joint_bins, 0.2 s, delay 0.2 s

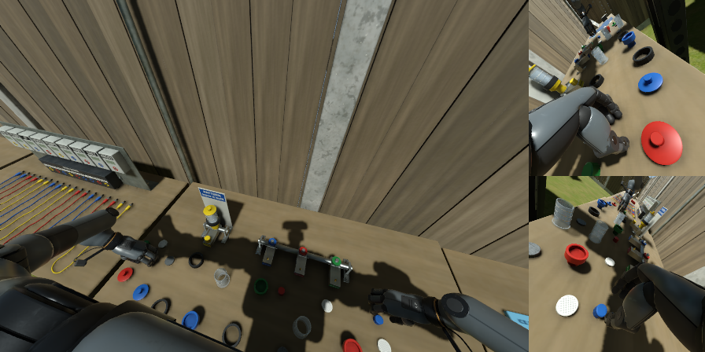R joints 0 82 -43 114 107 -35 -75, 344 -311 65, 0 0 -100, 20 98 0, 37, tips 17 20 124, 26 73 125, 6 74 124, -15 74 121. L joints -2 73 -33 56 131 -69 -128, 263 584 17, 0 1 -100, -22 98 1, 37, tips 17 -20 123, 26 -74 125, 6 -73 124, -15 -74 121. Torso joints 832. Base. Camera 129 24 772, 70 21 -68, 29 -96 0

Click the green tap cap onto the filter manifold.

128 128 128 128 128 128 128 98 128 128 128 128 128 128 128 128 128 128 128 128 121 138 132 141 133 130 132 97 128 128 128 128 128 128 128 128 128 128 128 128 128 128 128 128
